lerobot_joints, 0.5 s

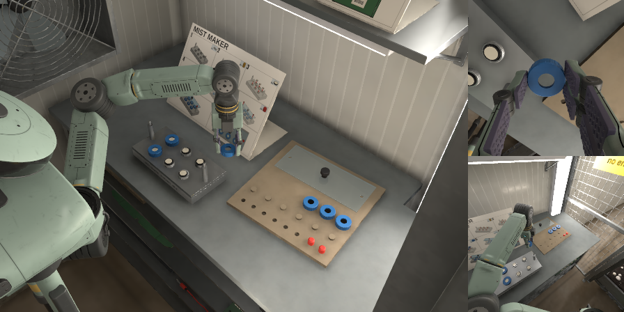R joints -53 114 76 98 64 99 -97, 702 -14 127, 1 0 -100, 73 -68 1, 42. Torso joints 576. Camera 33 -721 1074, 49 50 -71, 71 -70 0
{"j1.pos": -52.6, "j2.pos": 114.0, "j3.pos": 76.0, "j4.pos": 97.7, "j5.pos": 64.2, "j6.pos": 99.1, "j7.pos": -97.3, "grip.pos": 35, "t1.pos": 576.1}

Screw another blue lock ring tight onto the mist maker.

{"j1.pos": -70.2, "j2.pos": 114.2, "j3.pos": 74.9, "j4.pos": 104.3, "j5.pos": 62.5, "j6.pos": 97.7, "j7.pos": -141.9, "grip.pos": 31, "t1.pos": 576.7}
